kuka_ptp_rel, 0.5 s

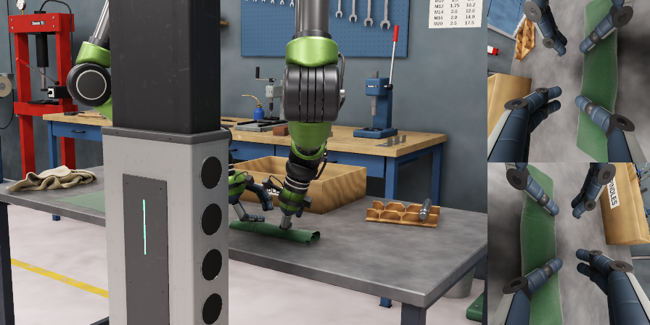R joints -31 -31 102 18 -62 7, 291 -50 46, 62 42 -67, 74 0 68, 20, tips 0 -18 145, 12 19 147, -12 19 146. L joints -34 -31 102 18 -62 10, 292 41 47, 61 -43 -67, -74 0 -68, 20, tips 0 18 145, 12 -19 147, -12 -19 146. Torso joints 840. Base. Camera -1011 -862 458, 79 59 -17, 60 -80 0

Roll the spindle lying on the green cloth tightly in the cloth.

R: PTP_REL {A1 3.21, A2 2.13, A3 -1.37, A4 0.31, A5 -1.69, A6 -2.96}
R: GRIP(27.0)
R: SET_thumb({thumb_x 0.0, thumb_y -1.1, thumb_z -0.1})
L: PTP_REL {A1 3.16, A2 2.02, A3 -1.32, A4 0.36, A5 -1.60, A6 -2.96}
L: GRIP(27.6)
L: SET_thumb({thumb_x 0.0, thumb_y 3.1, thumb_z -0.1})
